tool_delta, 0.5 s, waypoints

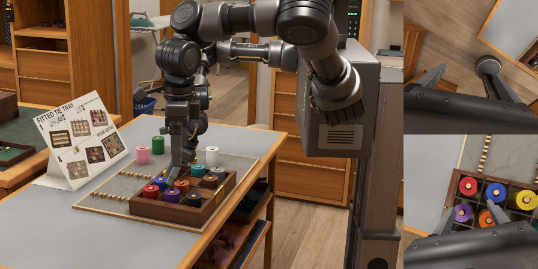R -104 763 1725, -44 90 -4, -8 0 100, 72. L -47 451 1159, 0 100 0, 6 0 100, 110. Base. Camera 894, 0 34 94, 100 0 0

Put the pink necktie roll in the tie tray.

R538698527495489513500 L501502499500500500500 B500500500
